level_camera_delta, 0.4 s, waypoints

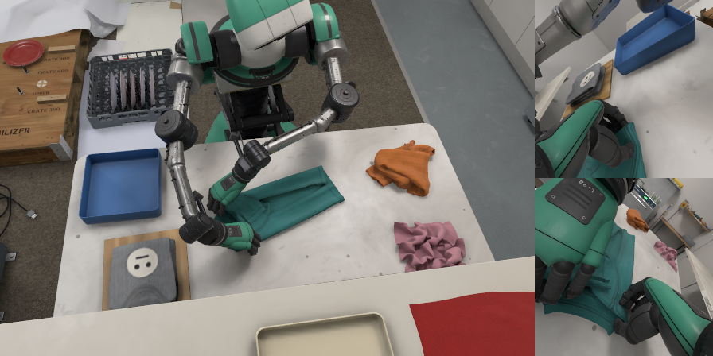R -58 1076 455, 1 100 -1, 96 0 29, 26, tips 16 29 123, 21 69 125, 4 71 124, -12 68 122, -28 70 109. L -110 1076 591, 0 100 0, 87 0 48, 28, tips 15 -26 123, 21 -68 125, 4 -71 125, -13 -68 122, -28 -70 110. Base. Camera 1093, 1 85 53, 100 -2 0

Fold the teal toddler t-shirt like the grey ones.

R500504500500500501487t500507499i500494499m500496500r500496500l500496500 L501503500500500500481t501487497i500508499m500505499r500504500l500504499 B500500500
